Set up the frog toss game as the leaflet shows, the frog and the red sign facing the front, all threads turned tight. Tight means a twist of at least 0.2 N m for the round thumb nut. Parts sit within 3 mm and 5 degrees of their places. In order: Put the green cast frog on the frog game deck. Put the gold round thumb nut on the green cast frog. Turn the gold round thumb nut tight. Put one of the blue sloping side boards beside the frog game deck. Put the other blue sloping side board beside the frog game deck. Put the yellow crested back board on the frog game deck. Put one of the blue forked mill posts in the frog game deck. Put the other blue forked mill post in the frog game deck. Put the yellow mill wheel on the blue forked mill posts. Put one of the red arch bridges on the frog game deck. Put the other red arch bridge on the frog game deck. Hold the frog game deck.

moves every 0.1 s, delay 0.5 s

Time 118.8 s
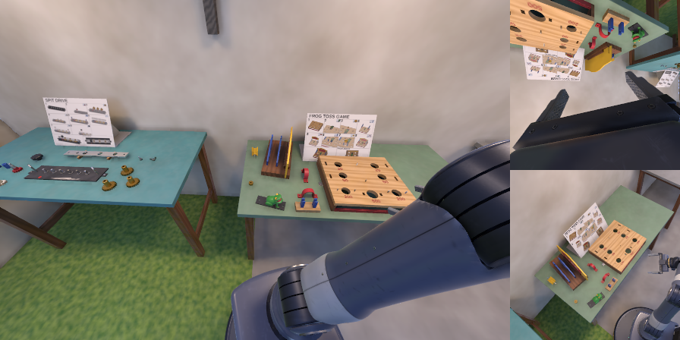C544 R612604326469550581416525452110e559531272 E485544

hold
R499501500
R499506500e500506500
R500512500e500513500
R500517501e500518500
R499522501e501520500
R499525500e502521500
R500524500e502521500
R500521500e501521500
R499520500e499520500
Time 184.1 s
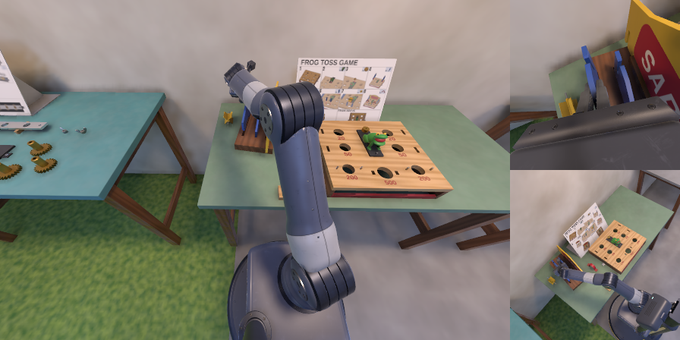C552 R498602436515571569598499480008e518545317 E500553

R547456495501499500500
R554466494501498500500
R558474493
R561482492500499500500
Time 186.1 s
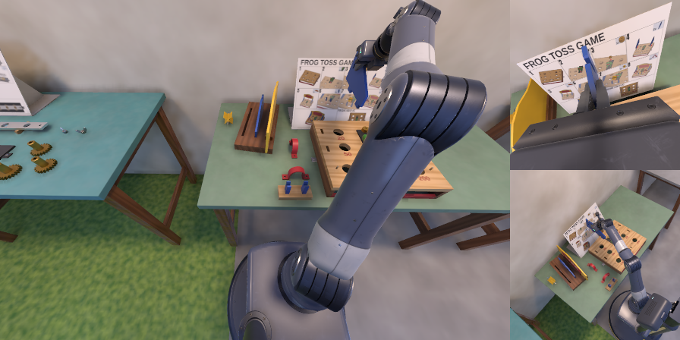C552 R607571417507570571600499491008e562536303 E500553

R553525476500499500500
R549524476500499500500
R545524477500498500500
R535520482
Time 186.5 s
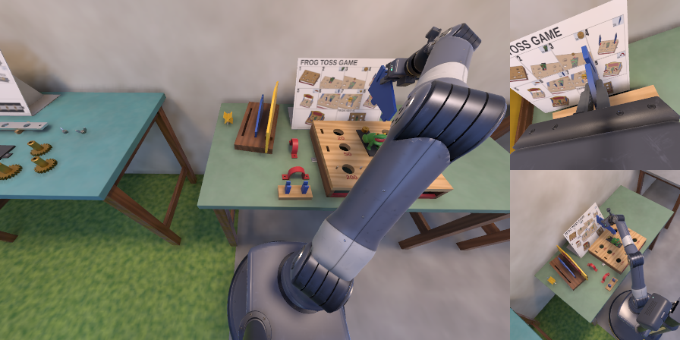C552 R632581409506570571600499493008e575542304 E500553

R524515486
R514509491
R507504495
R502501498
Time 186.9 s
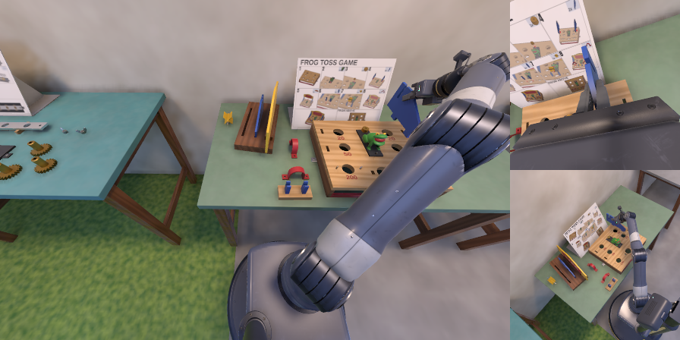C552 R654591399504570571600500495008e588550304 E500553

hold
R499499499
hold
R499499499500499500500
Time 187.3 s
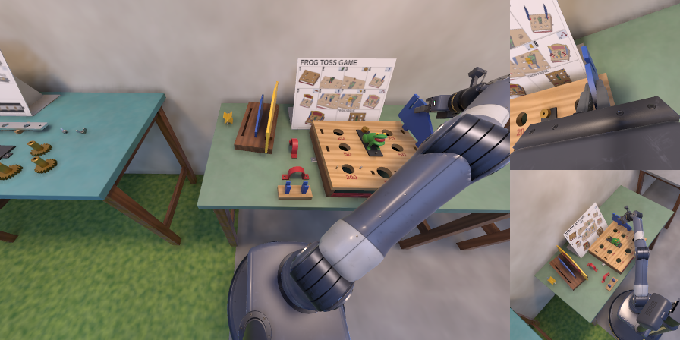C552 R664598393503570571600499496008e593554303 E500553

hold
hold
hold
hold
hold
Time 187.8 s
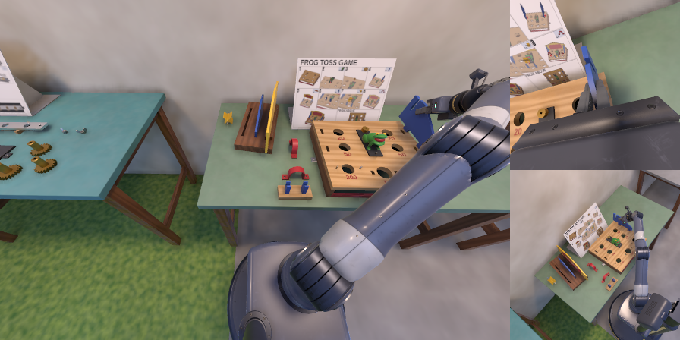C552 R664598393503570571600499497008e594554303 E500553

hold
hold
R497499499
hold
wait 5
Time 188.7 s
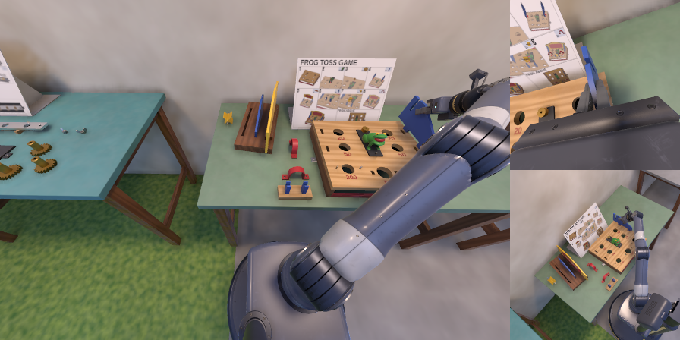C552 R663598393502570571600499497008e593554303 E500553

R500502501500501500500
R500505502499501500500
R500505501
R499504500
R499504499
R499505499
R500507499
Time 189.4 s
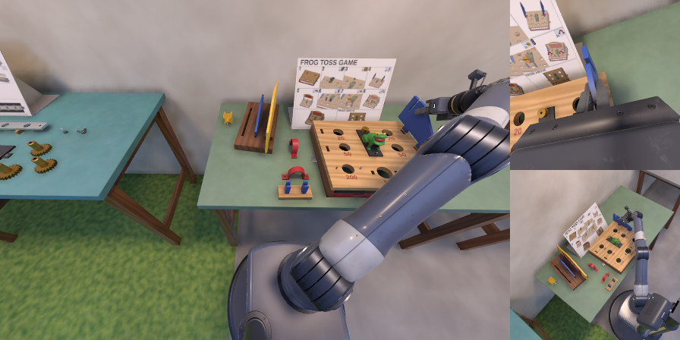C552 R664600394503571570600500496008e593554303 E500553

R500507500
R499505500
R499504499
hold
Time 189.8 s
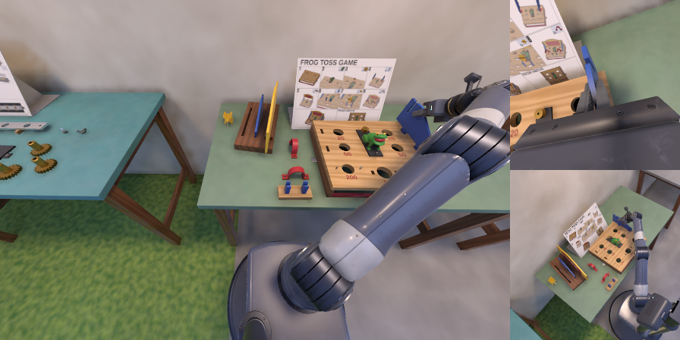C552 R664602394503571570600500496008e594555303 E500553

hold
hold
R499501500500500500515
hold
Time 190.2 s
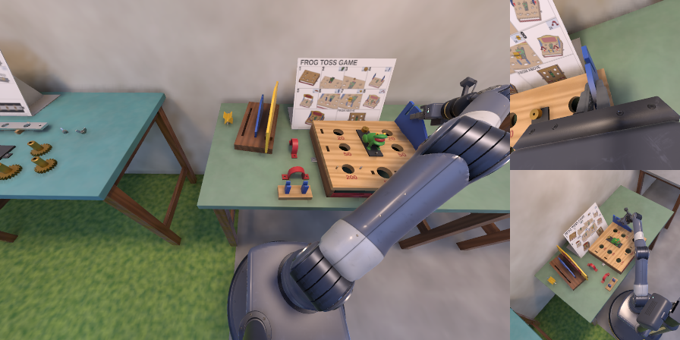C552 R664605394503571570600500496008e594555304 E500553

hold
hold
hold
hold
R500493494
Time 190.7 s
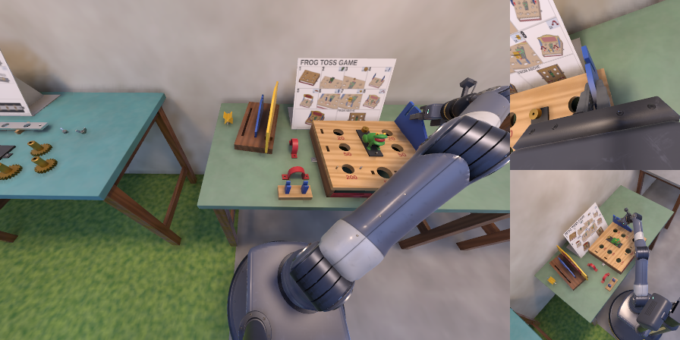C552 R664605394503571570600500496017e594555304 E500553

R500486488
R499478482
R499474478
R498473477
R494475480499500501500
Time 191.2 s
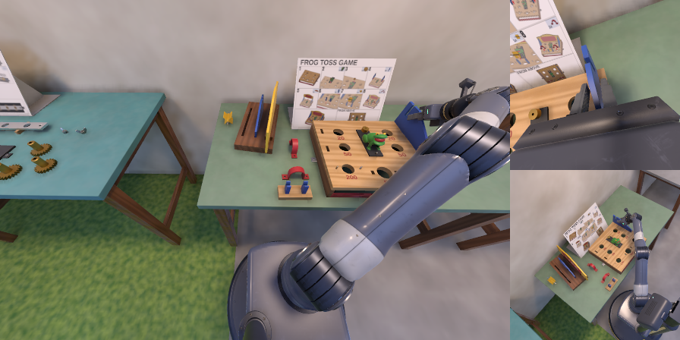C552 R664605393503571570600500496023e593554303 E500553

R483477484497499502500
R470481489494498504504
R458488498492497505500
R450498506491497506504
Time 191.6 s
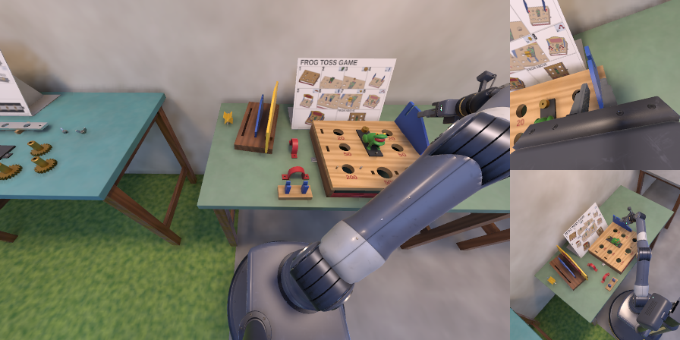C552 R663594385503571571600500496023e591548298 E500553

R447508513492497506500
R447514518492496506500
R451516518491496506500
R457515516492497506500
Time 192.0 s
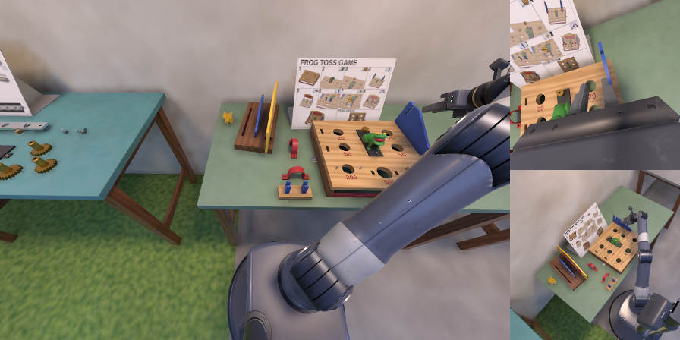C552 R651587380497576565600505498027e583542295 E500553

R467512513495498504500
R477508509497499502503
R488503504
hold
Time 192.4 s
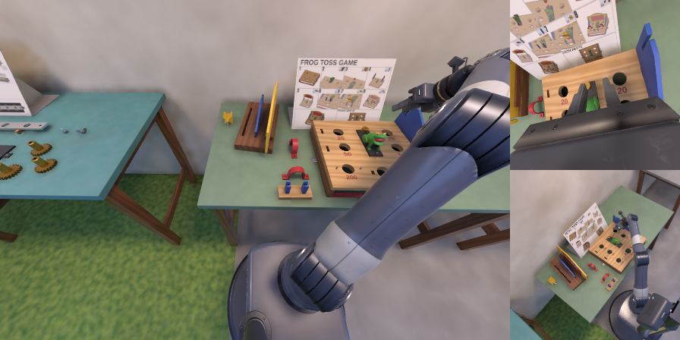C552 R629592388487583554599514502031e575539298 E500553

hold
hold
hold
hold
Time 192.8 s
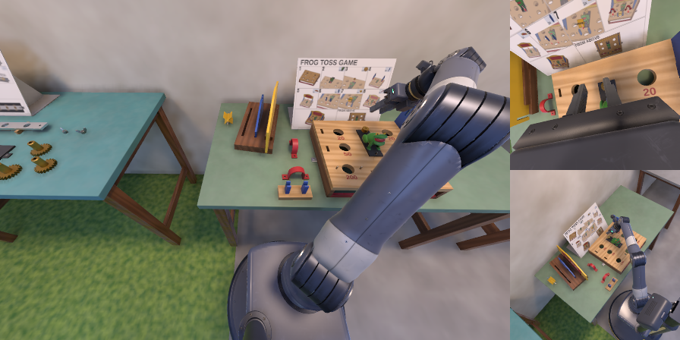C552 R618596392483585549598518503034e572539301 E500553

hold
R500500500
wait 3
B504502499
B515507497
B529513496
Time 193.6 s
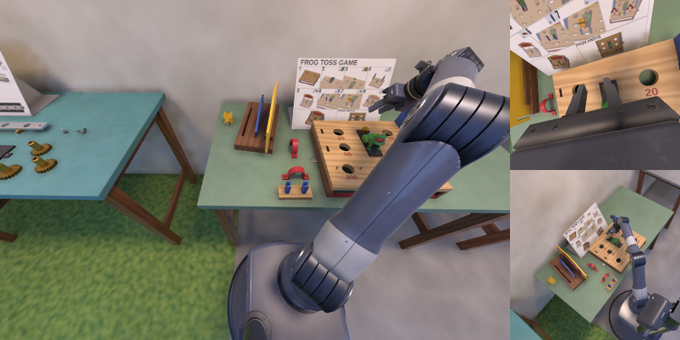C552 R619596393483585549598518503034e572539301 E500553

B540518495
B543520494
B538518494
B527512496
B513506498
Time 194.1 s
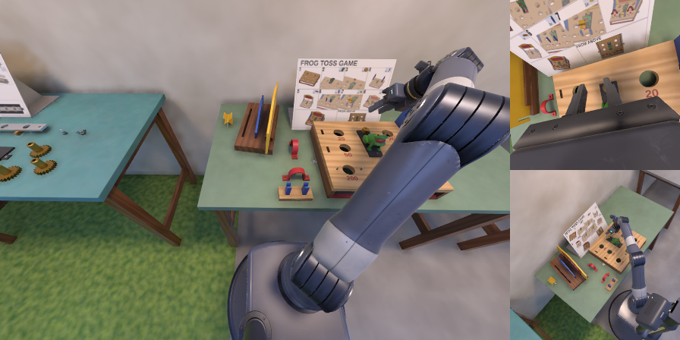C552 R618596393483585550598518503034e571539304 E500553

hold
hold
hold
hold
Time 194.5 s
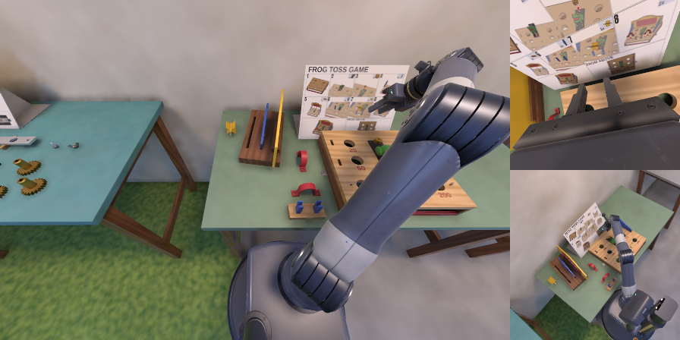C552 R619596392483585549598518503034e572539302 E500553

hold
hold
R493497504
R484494510499500500500
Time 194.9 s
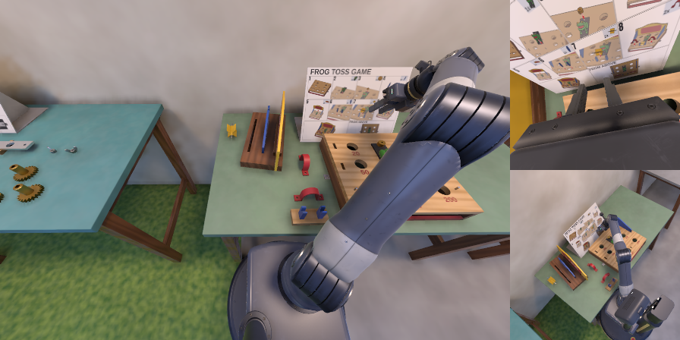C552 R619596392483585550598518503034e572539301 E500553

R472491516497500500500
R463489520495501500500
R453488520493501500500
R446486517491501499500
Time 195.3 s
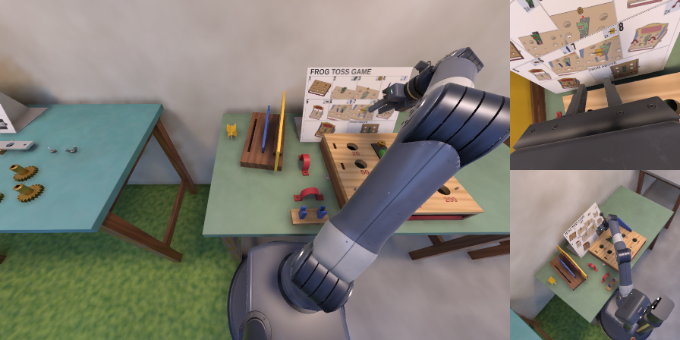C552 R617596393483585550598518503034e572539302 E500553

R441485513490501499500
R440486508491501499500
R440487505492501499500
R438486503493501499500
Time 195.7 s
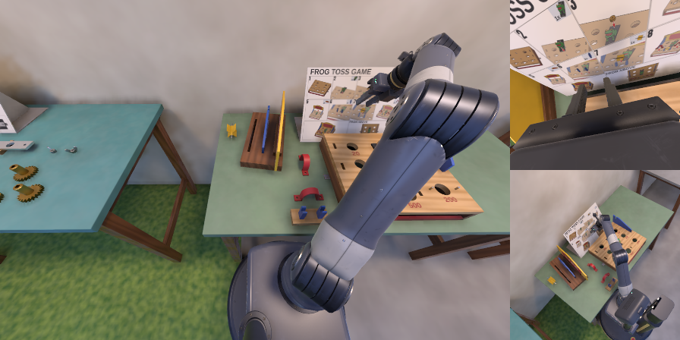C552 R602592402483589543598519501034e566539306 E500553

R439488502493501499500
R439489501493501498500
R439491501494501498500
R439493501494501498500
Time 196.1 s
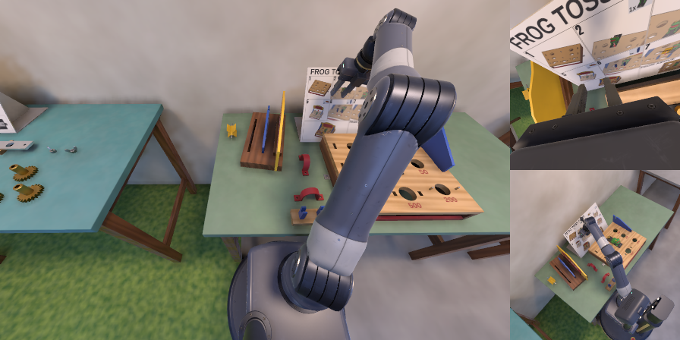C552 R576585407486594531599516496034e556539310 E500553

R439497501494502498500
R441503501494502498500
R450511501494502497500
R459521502493502497500
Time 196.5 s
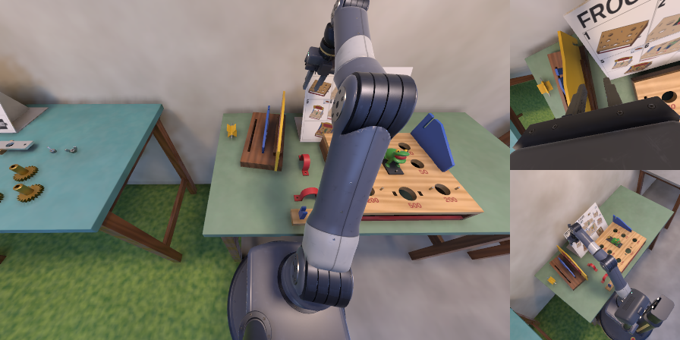C552 R550581409489597521599513493034e545540314 E500553

R474533504493503497500
R487540505493503496500
R497536504494502497500
R503528502497502498500
